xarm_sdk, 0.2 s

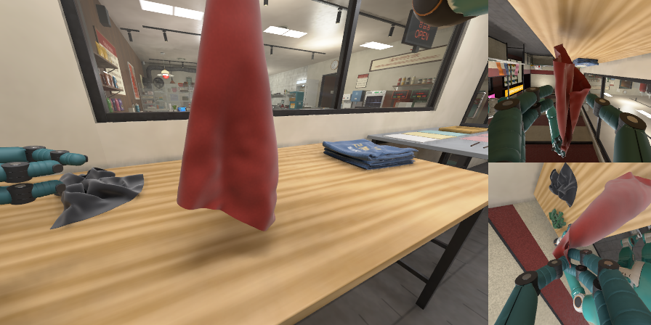R 444 -155 1331, 14 69 -71, -47 -59 -66, 0, tips 0 -7 144, 12 5 147, -12 -2 145. L 462 90 1007, 1 -98 -18, 100 1 0, 49, tips 0 34 146, 12 -33 147, -12 -33 147. Base. Head -25 20. Camera 193 -39 1083, 85 -40 -34, -42 -91 0
right.set_servo_cartesian([444.2, -155.0, 1330.7, -137.1, 13.7, -26.0])
right.set_gripper_position(0)
right.move_thumb(0.0, -7.1, 144.4)
right.move_index(11.5, 5.3, 146.8)
right.move_middle(-11.5, -1.8, 144.9)
left.set_servo_cartesian([462.4, 90.5, 1007.3, -179.2, 79.7, 91.3])
left.set_gripper_position(333)
left.move_thumb(0.0, 33.9, 145.6)
left.move_index(11.5, -32.8, 146.7)
left.move_middle(-11.5, -32.6, 146.5)
base.move(0.0, 0.0, 0.0)
head.move(-25.0, 20.0)

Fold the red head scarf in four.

right.set_servo_cartesian([444.1, -155.0, 1330.8, -137.1, 13.7, -26.0])
right.move_thumb(0.0, 8.0, 136.3)
right.move_index(11.5, -8.7, 139.7)
right.move_middle(-11.5, -12.3, 140.1)
left.move_thumb(0.0, 33.8, 145.6)
left.move_index(11.5, -32.9, 146.6)
left.move_middle(-11.5, -32.7, 146.5)
